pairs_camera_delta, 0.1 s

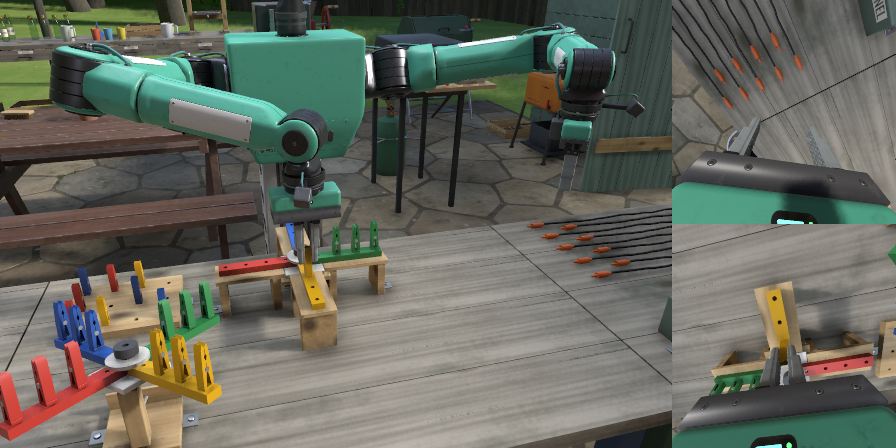R -49 52 872, 2 90 44, -98 11 -19, 11. L 457 -92 1007, 1 90 45, -42 41 -81, 68. Base. Camera 566, -1 -90 -44

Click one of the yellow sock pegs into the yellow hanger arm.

R: position x=+0 y=+11 z=+6 rotation rx=+0.3 ry=-0.1 rz=+0.1 grip=-11 | L: position x=+0 y=+1 z=-1 rotation rx=+0.1 ry=+0.0 rz=+0.0 | base forward=+0 left=+0 turn_left=+0.0
